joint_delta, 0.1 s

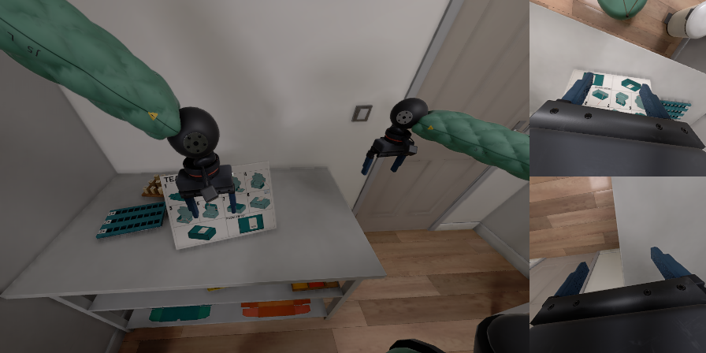R joints 59 82 -52 119 -90 98 -144, 600 -518 1082, 0 0 -100, 0 100 0, 110. L joints 152 19 -140 141 -53 41 -102, 452 64 1131, 0 0 -100, -1 100 0, 82. Torso joints 707. Base. Camera 143 -19 1478, 77 -11 -63, -15 -99 0

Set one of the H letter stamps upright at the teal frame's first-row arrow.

R501499500500500502501500 L452554516464455564542460 T499 B500500500
